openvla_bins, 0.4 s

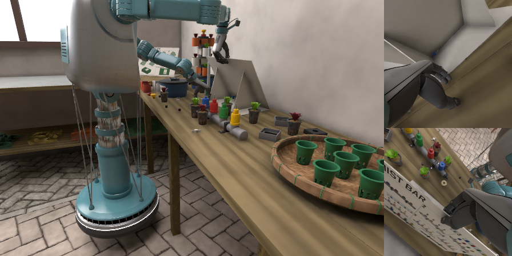R 182 -353 1199, 51 69 52, -74 65 -15, 0, tips 14 38 124, 22 50 125, 5 50 125. L 57 -156 1316, -1 94 34, -90 14 -41, 50, tips 15 -15 125, 24 -79 126, 7 -79 125. Base. Camera 1078, 1 -94 -34

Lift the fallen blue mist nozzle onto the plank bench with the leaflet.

125 128 126 130 129 125 0 128 128 128 128 127 127 128 133 131 128 128 128 128 128 128 132 128 128 128 128 128 128 128 128 128 128 128 128
